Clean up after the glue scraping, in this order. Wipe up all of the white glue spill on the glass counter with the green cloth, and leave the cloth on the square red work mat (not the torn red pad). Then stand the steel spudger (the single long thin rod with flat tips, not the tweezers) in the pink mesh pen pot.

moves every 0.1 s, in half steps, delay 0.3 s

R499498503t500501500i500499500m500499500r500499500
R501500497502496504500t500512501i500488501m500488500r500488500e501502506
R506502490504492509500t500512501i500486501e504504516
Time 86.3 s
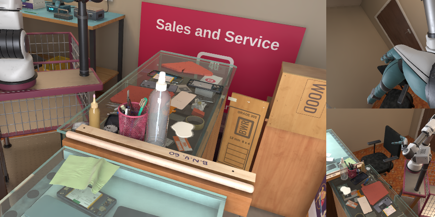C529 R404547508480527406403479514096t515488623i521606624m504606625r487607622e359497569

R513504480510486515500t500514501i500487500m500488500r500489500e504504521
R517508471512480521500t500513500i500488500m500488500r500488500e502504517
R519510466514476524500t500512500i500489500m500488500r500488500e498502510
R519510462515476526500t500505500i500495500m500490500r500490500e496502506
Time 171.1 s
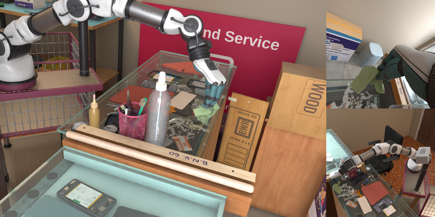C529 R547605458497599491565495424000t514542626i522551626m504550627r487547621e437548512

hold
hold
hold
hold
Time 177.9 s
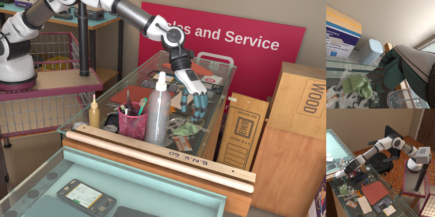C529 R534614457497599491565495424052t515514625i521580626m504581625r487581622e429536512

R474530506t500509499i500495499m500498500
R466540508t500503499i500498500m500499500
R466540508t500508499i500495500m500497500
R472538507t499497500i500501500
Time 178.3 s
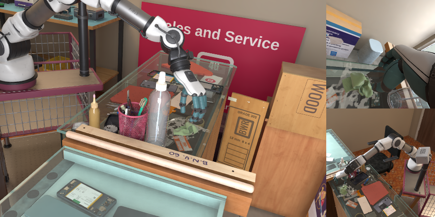C529 R531617458497599490565495424047t516517624i521578625m504580625r487578622e428535513

R479532506i500501500
R488528504
R495524503
R497524504
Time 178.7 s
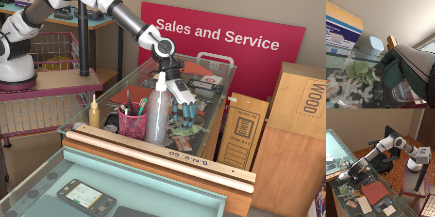C529 R526626459497599490565495424043t515519624i521577625m504577625r487578622e427533515

R499520503
R498512501
hold
R498498501
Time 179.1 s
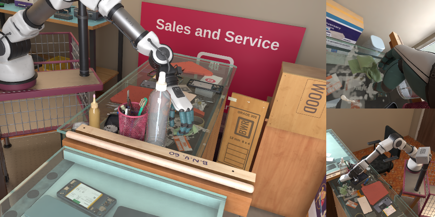C529 R525631459497599491565495424045t515517624i521577625m504577625r487578622e429535516

hold
hold
Rt500505500i500495500m500495500r500495500
hold
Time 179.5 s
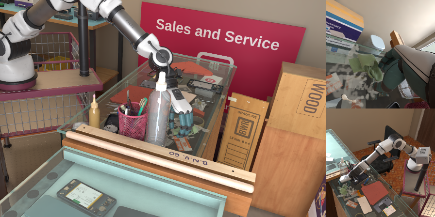C529 R525632459497599490565495424046t515517624i521577625m504577625r487578622e430535516

Ri500495500m500495500r500494500
Rt500503500i500496500m500496500r500494500
Rt500503500i500496500m500496500r500494500
Rt500503500i500496500m500496500r500494500
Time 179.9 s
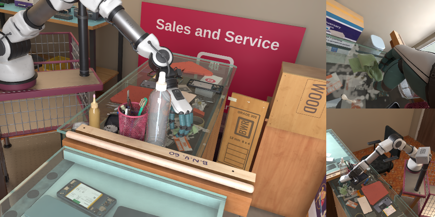C529 R525632459497599491565495424037t515521624i521572625m504572625r487573622e430535516

Rt500504500i500496500m500496500r500494500
Ri500496500m500496500r500494500
Rt500504500i500496500m500496500r500494500
Rt500504500i500495500m500496500r500494500
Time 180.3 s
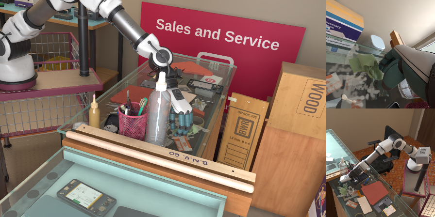C529 R525632459497599491565495424028t515524624i521567625m504567625r487565622e430535516

Rt500504500i500495500m500496500r500494500
Rt500504500i500495500m500495500r500494500
Rt500504500i500495500m500495500r500494499
Rt500504500i500495500m500495500r500494499
